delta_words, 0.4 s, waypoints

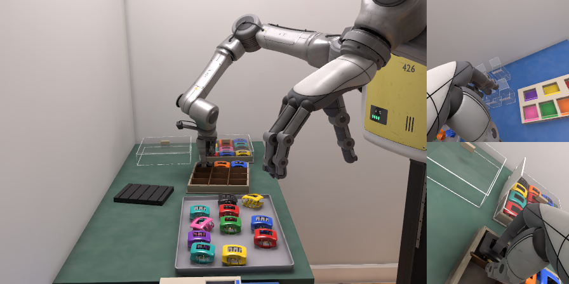R -44 524 1454, -1 100 -6, 8 6 99, 8, tips 16 34 134, 17 66 135, 7 49 68, -12 46 60. L 133 200 566, 0 100 0, 94 0 35, 104, tips 9 10 133, 25 -112 135, 7 -113 135, -11 -113 131. Base. Camera 566, -1 29 96, 100 2 0

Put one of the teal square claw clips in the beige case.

R up 3 away 1 open 2t500499500i499502500m500499509r501498509 L right 0 B500500500
